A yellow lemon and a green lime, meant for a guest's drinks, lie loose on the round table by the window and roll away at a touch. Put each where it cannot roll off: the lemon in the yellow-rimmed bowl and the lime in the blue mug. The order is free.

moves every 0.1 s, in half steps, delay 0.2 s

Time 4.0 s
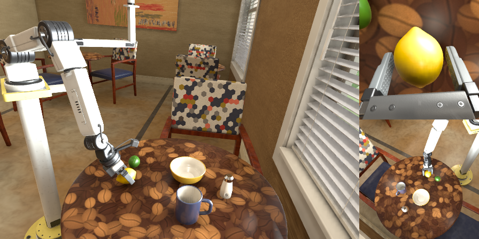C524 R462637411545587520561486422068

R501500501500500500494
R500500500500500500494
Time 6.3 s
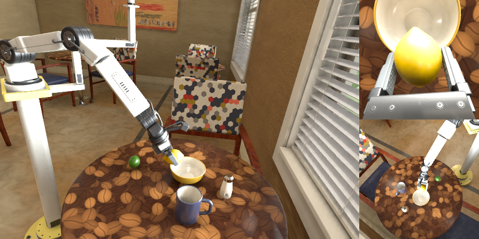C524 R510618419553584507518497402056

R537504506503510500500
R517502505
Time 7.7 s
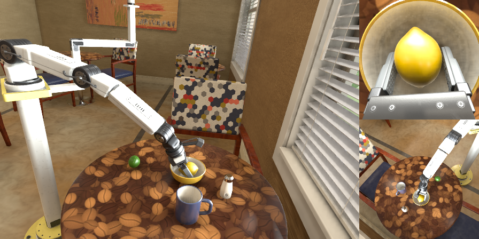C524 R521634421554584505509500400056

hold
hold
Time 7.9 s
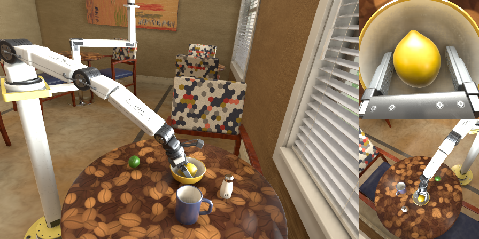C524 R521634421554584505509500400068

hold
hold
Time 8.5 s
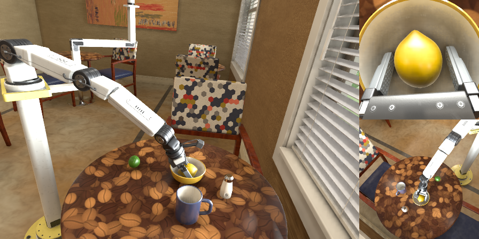C524 R521634421554584505509500400068

R469460508506512505500
R461464508506516505500
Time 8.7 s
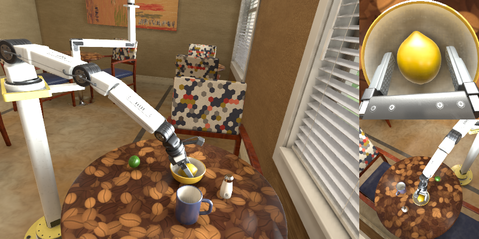C524 R520629421554584505508500400068

R452466509506518505500
R440470514506524505500
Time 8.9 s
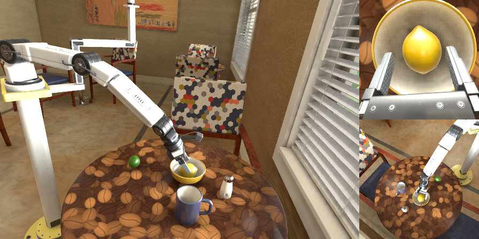C524 R516625422552585504503503400068

R430476516506528505500
R423482518506532505500
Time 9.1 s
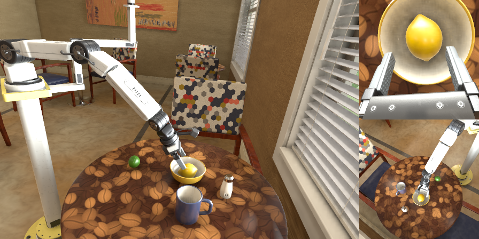C524 R511622423551586502496505400068

R418486518506534502500
R413490520501534501500
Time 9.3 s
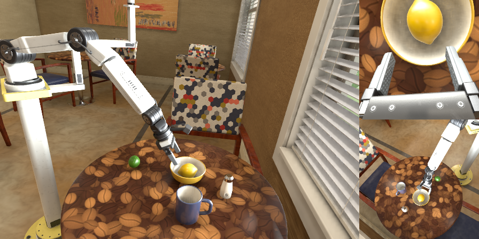C524 R503619425550587498485507401068

R411496520499534501500
R406504519496536502500
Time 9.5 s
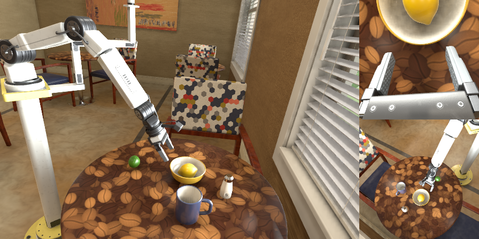C524 R495617427549587494472509404068

R402510517496534502500
R405516517495530503500
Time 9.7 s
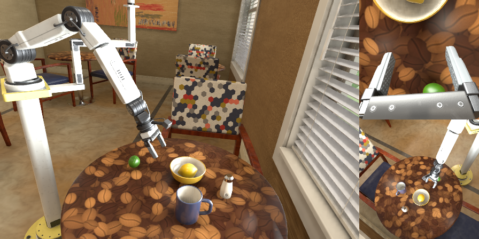C524 R486617430548587487460508409068

R419522516495524506500
R438524512495516506500
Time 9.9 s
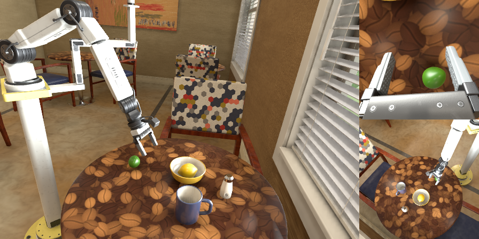C524 R475618432545587479449506414068

R461520508496508504500
R480512504
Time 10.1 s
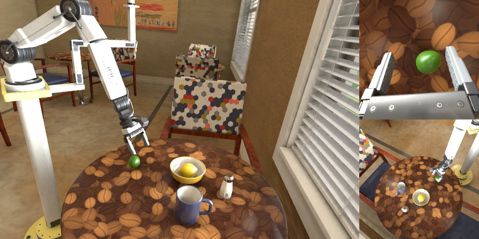C524 R467620434541587474442503419068

hold
hold
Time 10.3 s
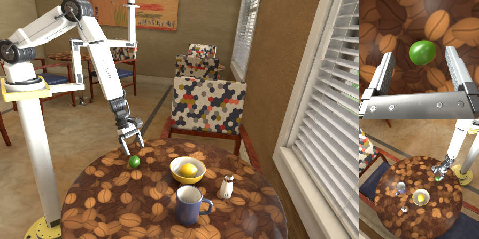C524 R464622435540587472440502420068

R503522500
R503544500
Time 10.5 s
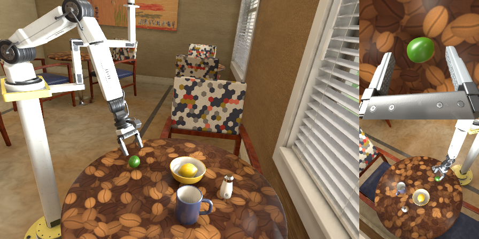C524 R464622435540587472440501420068

R501552501
R500546500
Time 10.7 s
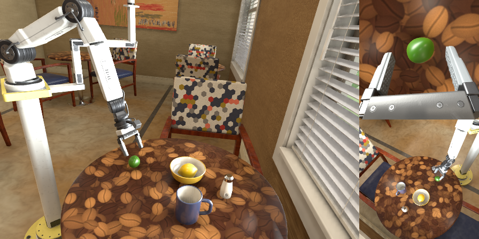C524 R464626434540588472440501420068

R500540500
R500532500
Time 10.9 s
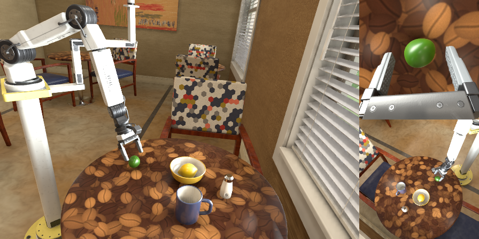C524 R464631435540588472440501420068

R500522500
R501514501
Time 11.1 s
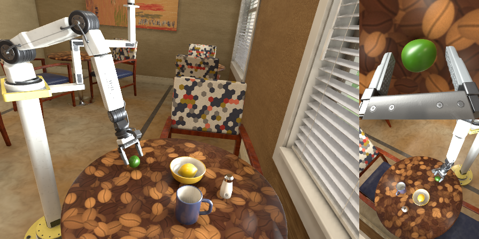C524 R464635434540588472440501420068

R501508501
hold
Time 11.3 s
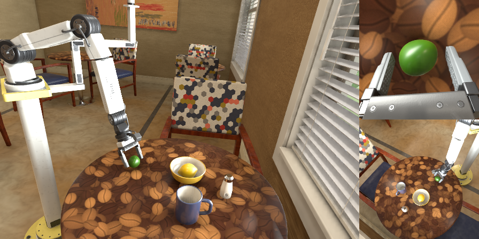C524 R464637435540587472440501420068

hold
R499500499500500500494
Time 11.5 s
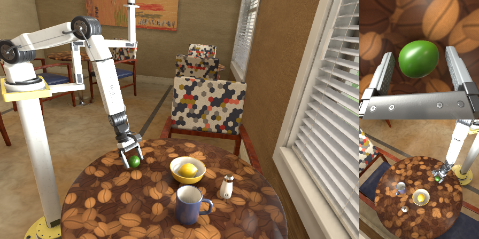C524 R464638435540587472441502420068

hold
R500500500500500500494
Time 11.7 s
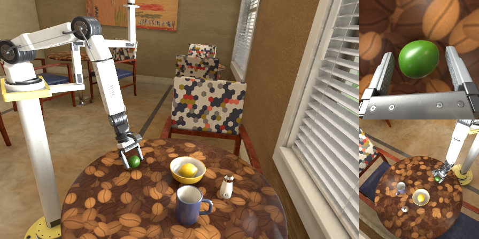C524 R464638435540587472441502420068

R500500500500500500494
hold
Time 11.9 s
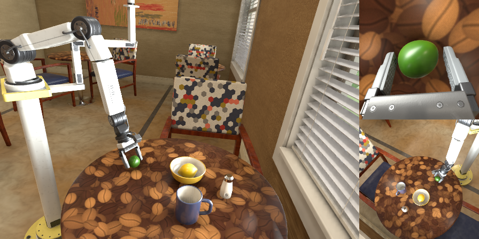C524 R464638435540587472441502420061

R500500500500500500494
hold
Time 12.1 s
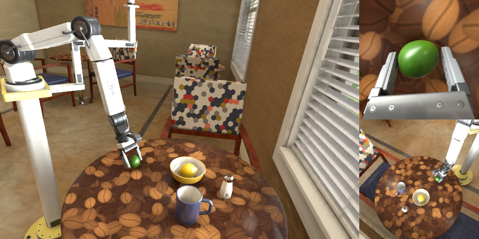C524 R464638435540587472441502420056

R500500500500500500494
hold
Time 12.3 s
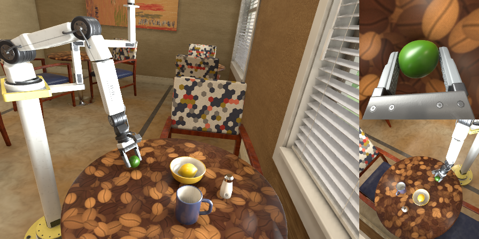C524 R464638435540587472441502420051

hold
hold
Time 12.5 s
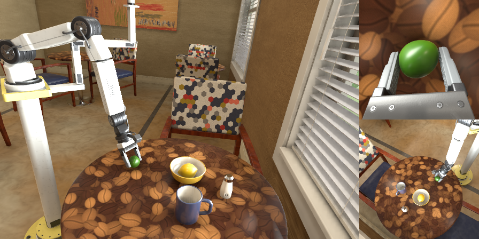C524 R464638435540587472441502420049

R500500500500500500494
hold
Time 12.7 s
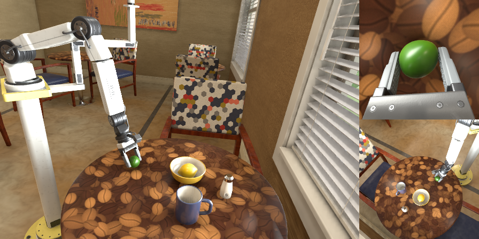C524 R464638435540587472441502420049

hold
R507480493
R516460482500498497500
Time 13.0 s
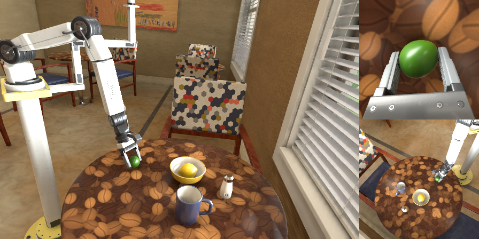C524 R464638435540587472441502420048

R534448461500496494500
R550446443500492494500
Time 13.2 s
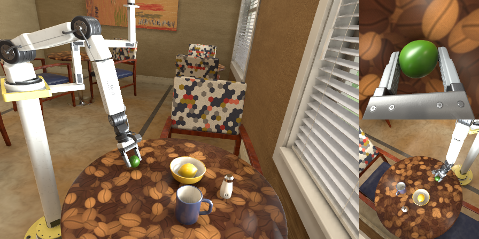C524 R465635433540587472441502420048

R562448432498490496500
R566454428497488495500
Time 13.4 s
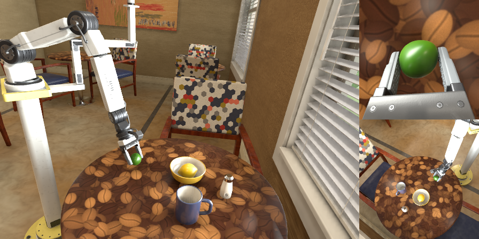C524 R469630429542586473442503418048

R568460426495486493500
R566464425495482493500
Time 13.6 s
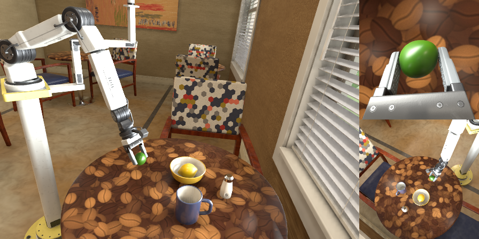C524 R476624421545586474446503416048

R567466424494480495500
R570468423493478493500
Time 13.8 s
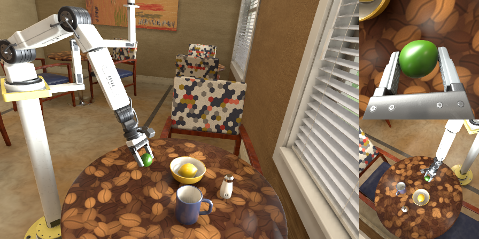C524 R482620413548584475451503413048

R572472422490478494500
R572474422488478492500
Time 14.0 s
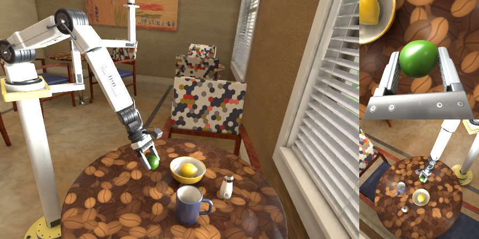C524 R489617405551583477457502410048

R570476423488478489500
R569480425487480488500
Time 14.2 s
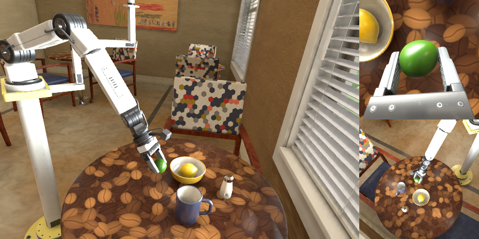C524 R497614396555581478465499406048

R562486432485484487500
R554490441485486487500
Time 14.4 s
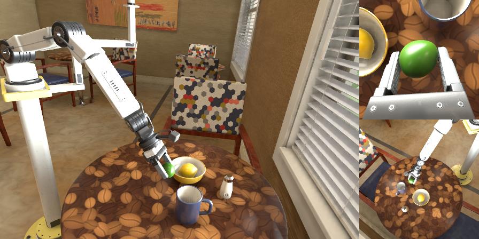C524 R504612388560578479473496404048

R546494450487488488500
R539498459488492489500
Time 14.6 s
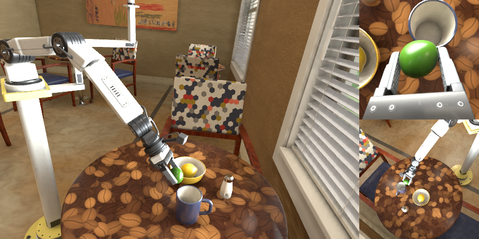C524 R510611381564574479478491403048

R528500471491496489500
R516500485
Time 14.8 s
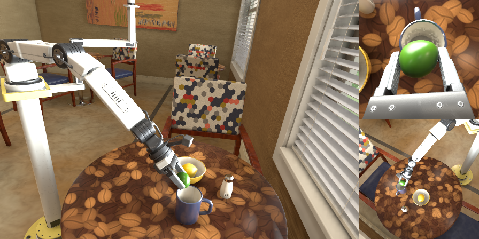C524 R514610376568570478481487403048

R505498494497500497500
hold
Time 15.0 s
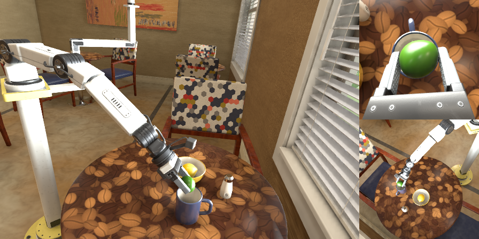C524 R517610373570567477482485403048

hold
R500514500
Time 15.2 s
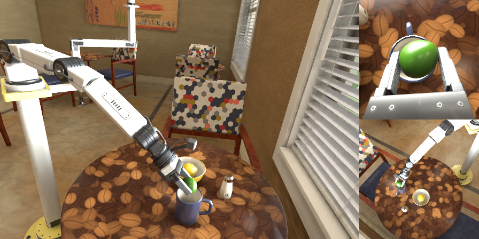C524 R517610373570567476482484403048

R500528500
R500534500
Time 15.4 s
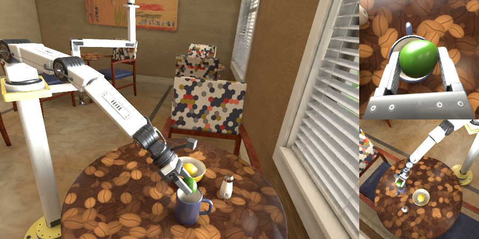C524 R517610373570567476482484403048

R500526500
R500518500
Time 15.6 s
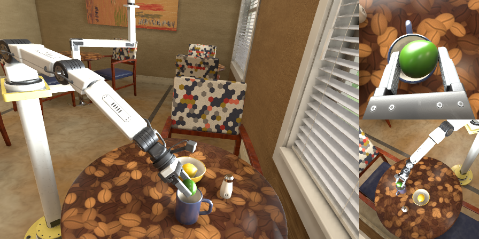C524 R517614373570567476482484403048

R500512500500500500510
R500506500500500500505
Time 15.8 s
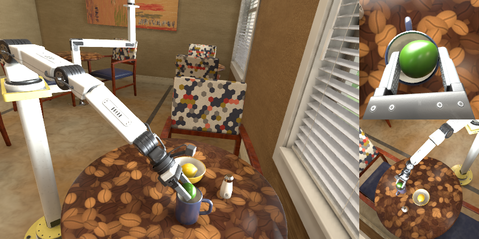C524 R517617373570567476482484403048

hold
hold
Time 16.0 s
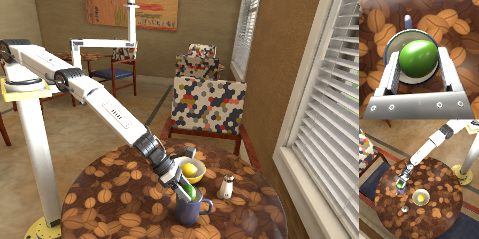C524 R517617373570567476482484403058

hold
hold
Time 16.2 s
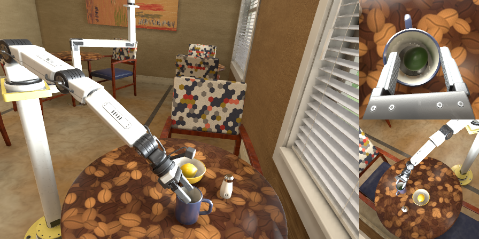C524 R517618373570567476482484403053

hold
hold
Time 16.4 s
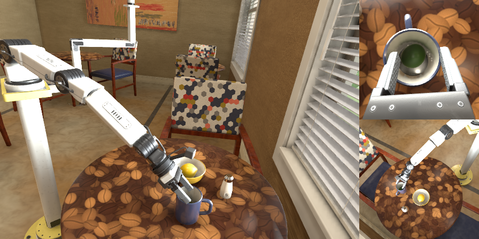C524 R517618373570567476482484403053

R500482500
R500462500
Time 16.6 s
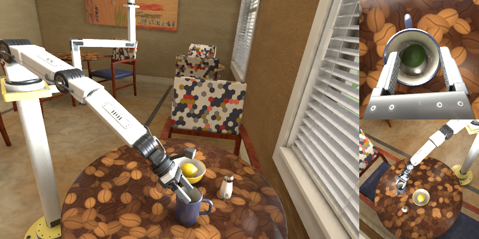C524 R517618373570567476482484403053

R499440501
R493430505500500500515
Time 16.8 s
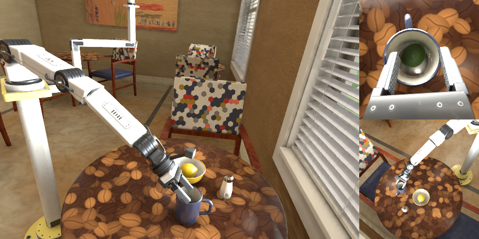C524 R517615373570567476482484403053

R484426510
R470434516
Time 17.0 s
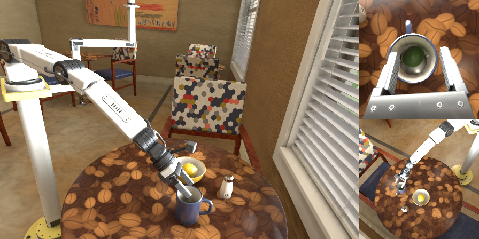C524 R517609373571567476482484403053

R460442521
R452452524
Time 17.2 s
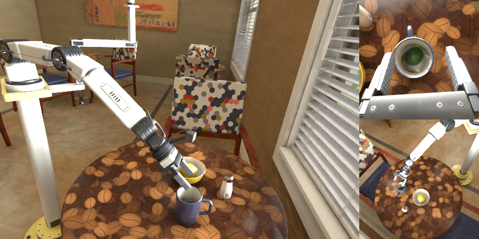C524 R514601374571567476482484403068

R456464523
R466474518
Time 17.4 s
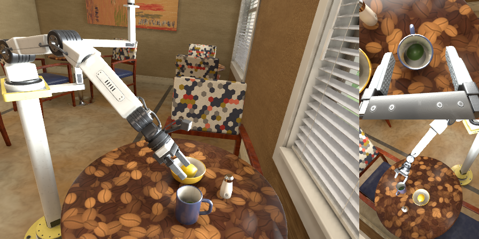C524 R510595377571567476482484403068

R478486513
hold
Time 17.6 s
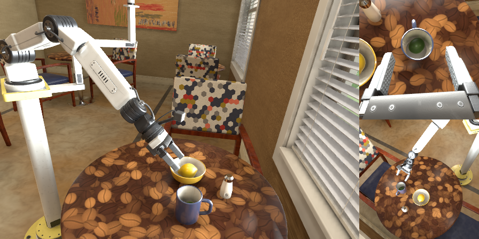C524 R506591379570567476482484403068

R497500500
hold
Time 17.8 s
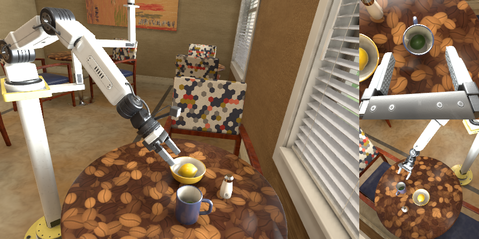C524 R504590380570567476482484403068

hold
hold
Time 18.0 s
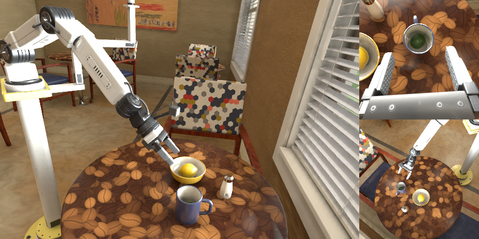C524 R504590380570567476482484403068

hold
hold
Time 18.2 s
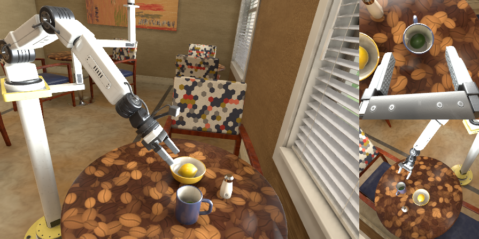C524 R504590380570567476482484403068

hold
hold
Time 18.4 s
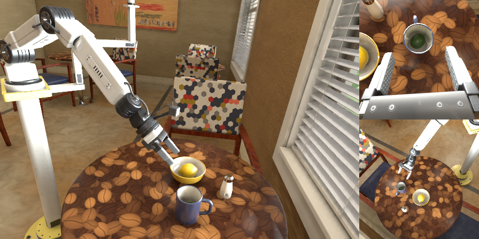C524 R504590380570567476482484403068

hold
hold
